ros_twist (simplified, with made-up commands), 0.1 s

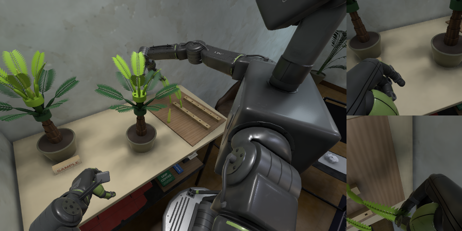R 533 -464 201, -73 -46 -51, 66 -26 -71, 0, tips 15 41 124, 16 53 126, 6 44 64, -10 41 57, -22 41 52. L 396 252 208, -23 -44 -87, -88 47 -1, 40, tips 15 -9 124, 15 -85 125, 7 -43 74, -10 -40 66, -21 -39 59. Base. Camera 144 423 745, 24 -71 -66, -92 -39 9

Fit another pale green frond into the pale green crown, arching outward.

right_twist: {linear: {x: 0.087, y: 0.142, z: 0.194}, angular: {x: 0.00, y: 0.00, z: 0.00}}
right_gripper: {position: 0.001}
right_thumb: {thumb_x: 0.010, thumb_y: 0.000, thumb_z: 0.003}
right_index: {index_x: 0.000, index_y: 0.000, index_z: 0.000}
right_middle: {middle_x: 0.000, middle_y: 0.000, middle_z: 0.000}
right_ring: {ring_x: -0.009, ring_y: 0.009, ring_z: -0.009}
right_little: {little_x: -0.004, little_y: 0.011, little_z: -0.012}
left_twist: {linear: {x: 0.001, y: 0.004, z: -0.001}, angular: {x: 0.00, y: 0.00, z: 0.00}}
left_gripper: {position: 0.040}
left_thumb: {thumb_x: 0.000, thumb_y: 0.000, thumb_z: 0.000}
left_index: {index_x: 0.000, index_y: 0.000, index_z: 0.000}
left_middle: {middle_x: 0.000, middle_y: 0.000, middle_z: 0.000}
left_ring: {ring_x: 0.000, ring_y: 0.000, ring_z: 0.000}
left_little: {little_x: 0.000, little_y: 0.000, little_z: 0.000}
cmd_vel: {linear: {x: 0.000, y: 0.000}, angular: {z: 0.00}}
